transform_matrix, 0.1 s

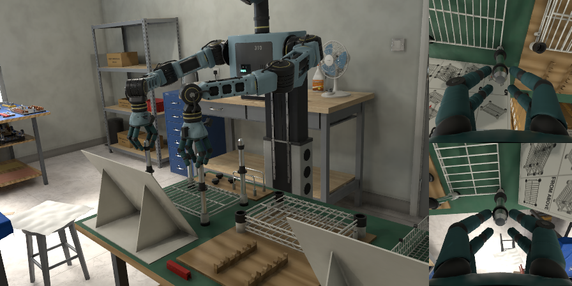R 580 -178 232, 0 0 -100, 100 -8 0, 27, tips 18 -21 131, 19 21 131, -19 21 131, -19 -21 131. L 604 144 232, 0 0 -100, -10 99 0, 28, tips 19 22 131, 19 -22 131, -19 -21 131, -19 21 131. Base. Camera 1423 1076 627, -67 -69 -26, -70 71 -7
right matrix: 0.075 0.997 -0.004 0.580 0.997 -0.075 0.001 -0.178 0.001 -0.004 -1.000 0.232; gripper: 0.027; thumb: 0.018 -0.021 0.131; index: 0.019 0.021 0.131; middle: -0.019 0.021 0.131; ring: -0.019 -0.021 0.131
left matrix: -0.995 -0.103 0.001 0.604 -0.103 0.995 0.005 0.144 -0.001 0.005 -1.000 0.232; gripper: 0.028; thumb: 0.019 0.022 0.131; index: 0.019 -0.022 0.131; middle: -0.019 -0.021 0.131; ring: -0.019 0.021 0.131
base: 0.000 0.000 0.000

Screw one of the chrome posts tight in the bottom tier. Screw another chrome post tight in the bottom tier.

right matrix: -0.593 0.805 -0.002 0.592 0.805 0.593 0.001 -0.175 0.002 -0.001 -1.000 0.234; gripper: 0.026; index: 0.019 0.021 0.130; middle: -0.019 0.022 0.131
left matrix: -0.690 -0.724 0.002 0.599 -0.724 0.690 -0.002 0.156 0.000 -0.003 -1.000 0.232; gripper: 0.027; middle: -0.019 -0.022 0.131
